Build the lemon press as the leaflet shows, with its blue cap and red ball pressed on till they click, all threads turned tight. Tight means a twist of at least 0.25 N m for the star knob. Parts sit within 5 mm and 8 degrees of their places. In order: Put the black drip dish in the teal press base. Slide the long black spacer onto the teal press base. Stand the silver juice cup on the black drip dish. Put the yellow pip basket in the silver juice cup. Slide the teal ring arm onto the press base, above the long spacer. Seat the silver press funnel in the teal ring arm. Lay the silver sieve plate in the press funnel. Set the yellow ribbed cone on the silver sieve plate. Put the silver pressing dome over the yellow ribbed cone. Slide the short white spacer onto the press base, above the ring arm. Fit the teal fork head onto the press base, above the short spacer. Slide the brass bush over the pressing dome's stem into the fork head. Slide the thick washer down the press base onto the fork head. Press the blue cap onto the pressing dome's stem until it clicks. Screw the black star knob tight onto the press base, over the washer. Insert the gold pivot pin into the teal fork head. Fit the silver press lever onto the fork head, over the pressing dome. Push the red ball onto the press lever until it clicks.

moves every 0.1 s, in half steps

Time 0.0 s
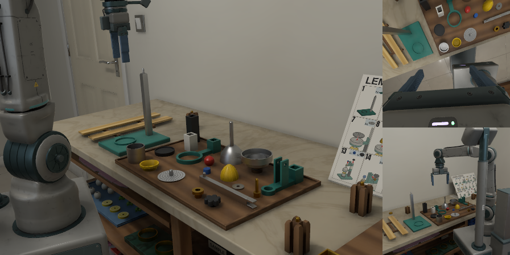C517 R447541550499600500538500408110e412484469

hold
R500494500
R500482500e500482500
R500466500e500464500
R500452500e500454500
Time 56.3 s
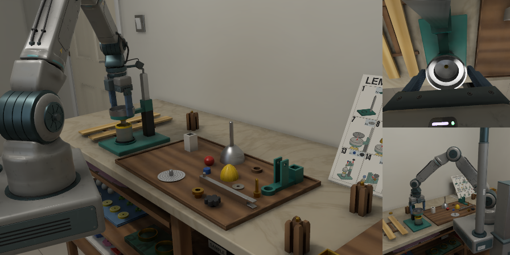C517 R434593595501600501562500422099e427483523

R500472497
R505444491
R519430466
R534440441498500501460
R548474419498500501460
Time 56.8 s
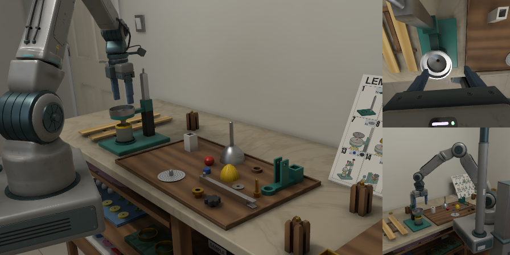C517 R439580587501600501562500422068e427476514

R554510409498500501460
R556534405500500500473
R556538405
R553536404
R553536404498500501500
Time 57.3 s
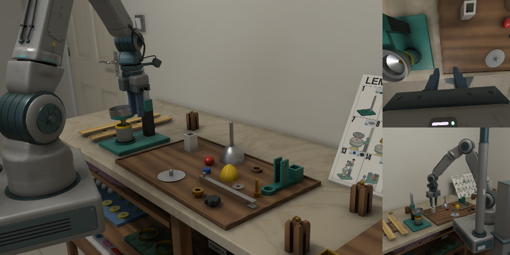C517 R453588563501600501562500422032e430471502

R555538406
R556538405
R556536405
R555536406
R555536406498500501500
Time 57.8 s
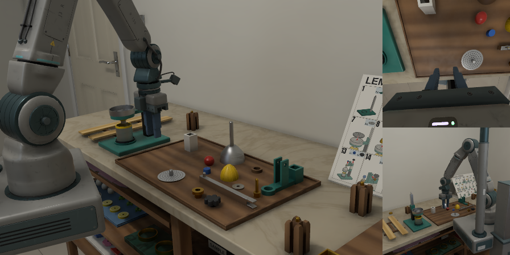C517 R468598539500600501562500422032e436469495

R555538406
R553544413
R545550422
R529554450
R514550476
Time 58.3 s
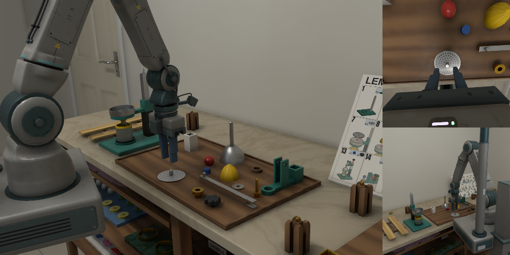C517 R479610520499600500562501421032e447473492

R503532495
hold
hold
hold
R502518499
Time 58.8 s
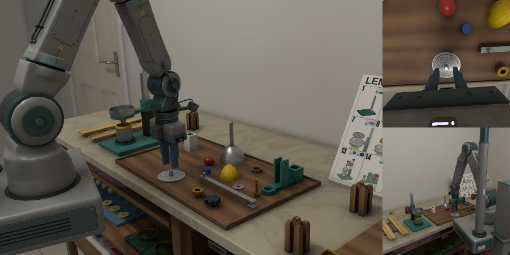C517 R479613520500600500562500422032e450475494

R502534499
R500536500
R500526500
hold
R500504500
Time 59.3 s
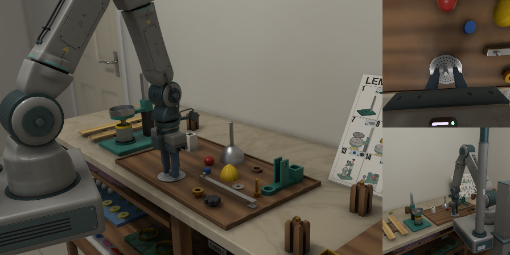C517 R479620520500600500562500422032e455479498

hold
R500500500500500500476
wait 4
R500500500500500500496
hold
hold
R497476505
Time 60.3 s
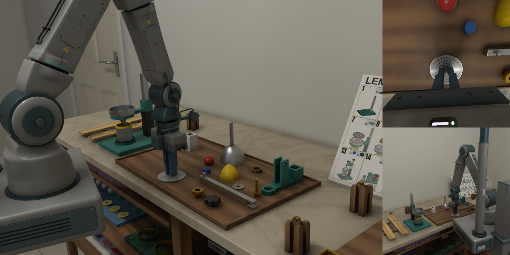C517 R479620520500600500562500422011e455479498

R491454515
R478442539
R462444565
R455448581
R450450585
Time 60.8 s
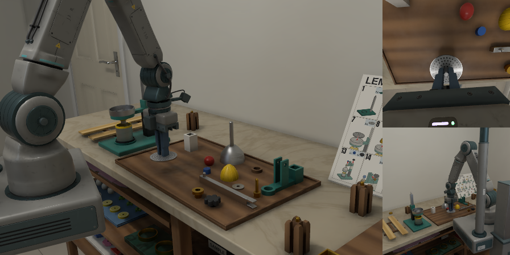C517 R474608530500600500562500422011e443473497

R450452585
R449452586
R449452586
R449452586
R450452585502500499500
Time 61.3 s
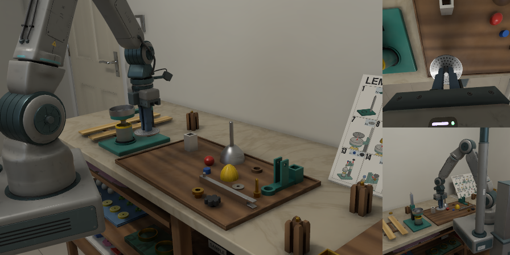C517 R460596551500600500562500422011e433471500

R450452585
R450452585
R450452585
R450452585
R452454586
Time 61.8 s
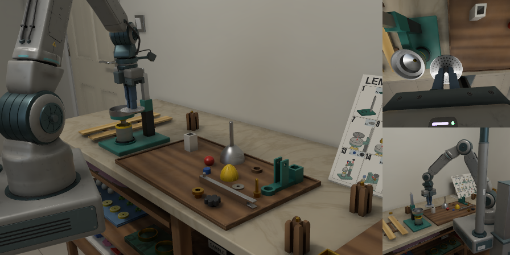C517 R446582575500600500562500422011e427472506

R452458586
R452468581
R459498567502500499500
R471530550
R486546527
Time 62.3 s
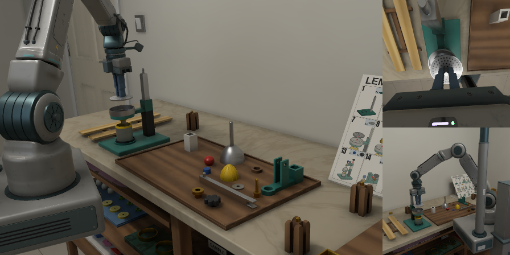C517 R435577593501600500562499422011e425478517

R495544509
R500528500
hold
hold
hold
hold
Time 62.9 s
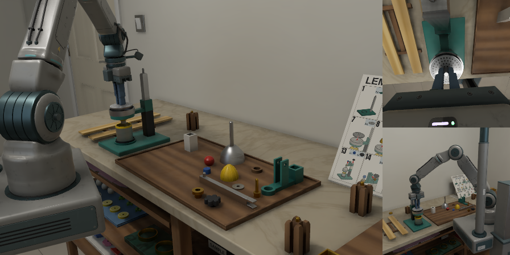C517 R434585595501600500562500422011e425480520

R502502499
R502506499
R500510500
R500512500
R500512500
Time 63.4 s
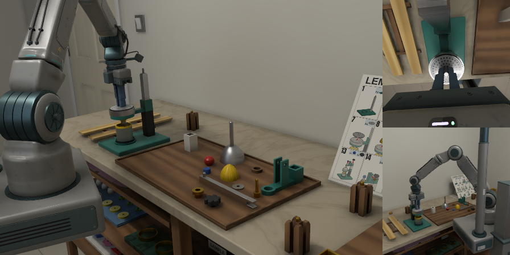C517 R434587595501600500562500422011e426480521

R500512500
R499510498
R499510498
R500510500
R500508500
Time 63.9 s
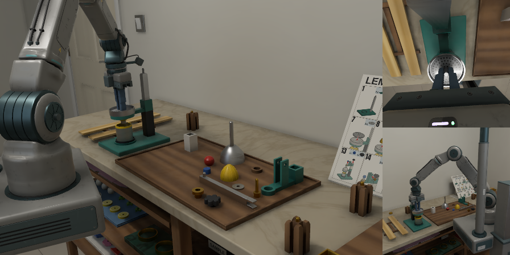C517 R434590595501600500562500422011e426481522

R500504500
hold
hold
R500502500500500500511
hold
hold
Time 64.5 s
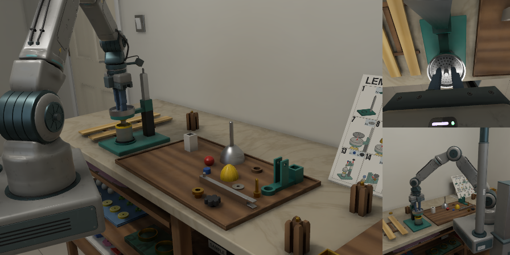C517 R434590595501600500562500422022e426482523

hold
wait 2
R502474499
R505448493
R522430477500498500500
R543434457500498500540
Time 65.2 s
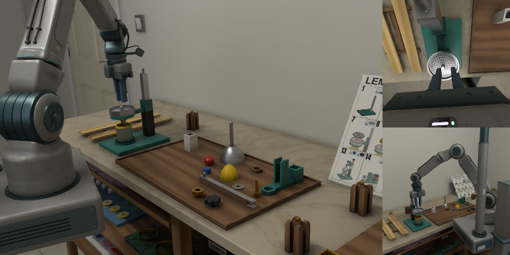C517 R437580592501600501563500422022e426478518

R563464441500496500540
R571496429498496501536
R574520426498496501500
R575526428500496500500
R576528425500496500500
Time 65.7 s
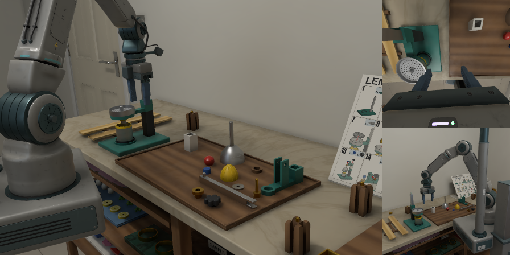C517 R455581575500600501565500424069e430473506

R576530425500496500500
R574530426500496500500
R574528426499496498500
R574528426497496500500
R574528426498496501500
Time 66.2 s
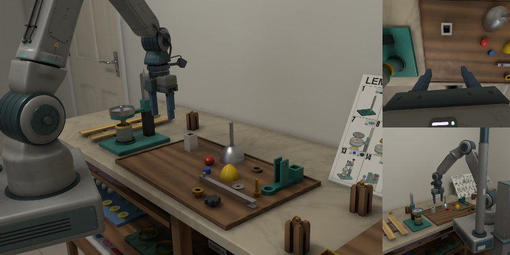C517 R475588556500600500568500427069e438472500

R575528428500496500500
R574528426500496500500
R574530426500496500500
R577530427500496500500
R577528427500496500500
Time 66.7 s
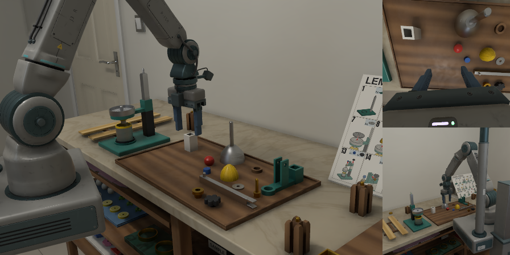C517 R495596537500600501571501430069e448474495

R574528426500496500500
R574528426499494498500
R574528426
R574528426500496500500
R571528432500496500500
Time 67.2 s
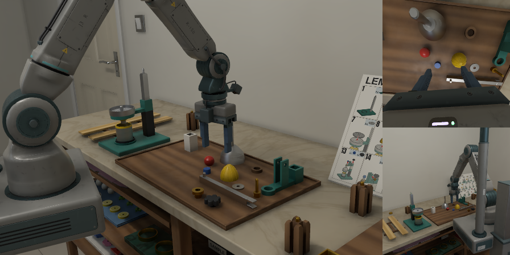C517 R514603519499600501574501432069e461479489

R552532450
R531532472
R511522488
hold
hold
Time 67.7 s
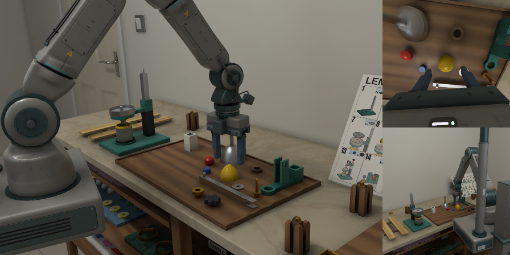C517 R520608513500600500574500433069e468483487

hold
hold
hold
R500518500
R501538502
R501552502
